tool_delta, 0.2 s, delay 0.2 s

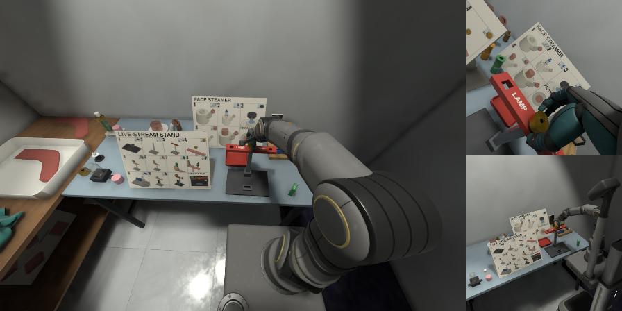R 77 492 445, -1 100 -1, -13 1 99, 38, tips 12 14 104, 20 64 105, 5 65 105. Base. Head 2 52. Camera 1543, 0 78 62, 100 0 0

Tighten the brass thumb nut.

R499502499499500409501t500500500i500500500m500500500 B500500500 E499499
